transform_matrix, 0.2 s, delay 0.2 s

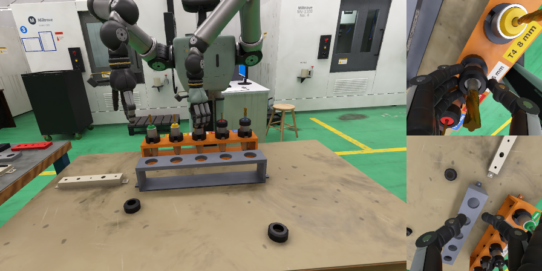R 597 -258 268, 0 1 -100, -87 -49 -1, 23, tips 0 -21 145, 23 103 129, 0 20 147, -23 103 129. L 384 -48 170, 0 0 -100, -88 -47 0, 45, tips 0 30 145, 23 -26 146, 0 -33 147, -23 -25 146. Base. Camera 1265 -28 450, -93 0 -36, 2 100 -5
right matrix: 0.493 -0.870 0.003 0.597 -0.870 -0.493 0.011 -0.258 -0.008 -0.008 -1.000 0.268; gripper: 0.023; thumb: 0.000 -0.021 0.145; index: 0.023 0.103 0.129; middle: 0.000 0.020 0.147; ring: -0.023 0.103 0.129
left matrix: 0.474 -0.881 -0.002 0.384 -0.881 -0.474 0.001 -0.048 -0.002 0.001 -1.000 0.170; gripper: 0.045; thumb: 0.000 0.030 0.145; index: 0.023 -0.026 0.146; middle: 0.000 -0.033 0.147; ring: -0.023 -0.025 0.146
base: 0.000 0.000 0.000

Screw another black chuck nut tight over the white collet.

right thumb: 0.000 -0.022 0.145; index: 0.023 0.102 0.129
left matrix: -0.111 -0.994 0.002 0.384 -0.994 0.111 -0.003 -0.049 0.003 -0.002 -1.000 0.170; gripper: 0.029; thumb: 0.000 0.025 0.144; index: 0.023 -0.025 0.146; middle: 0.000 -0.026 0.146
